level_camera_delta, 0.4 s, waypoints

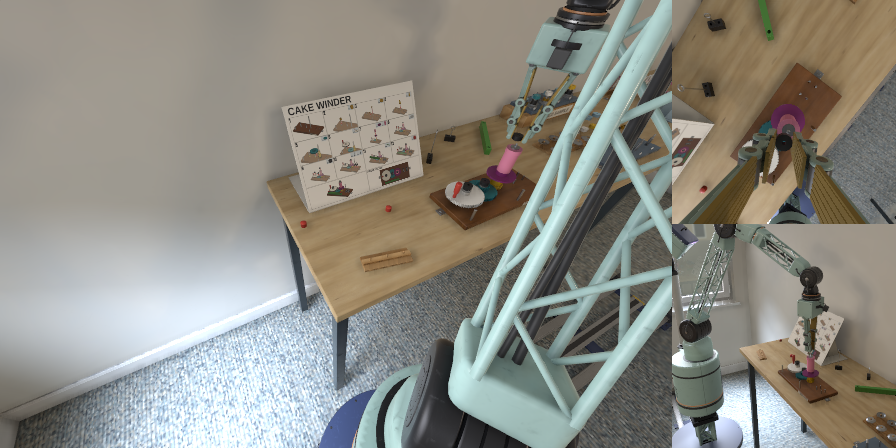R 495 390 705, -2 100 -1, 81 1 -58, 25. Base. Camera 608, 0 73 68, 100 0 0

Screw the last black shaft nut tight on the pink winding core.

R511505504501499498490 B500500500
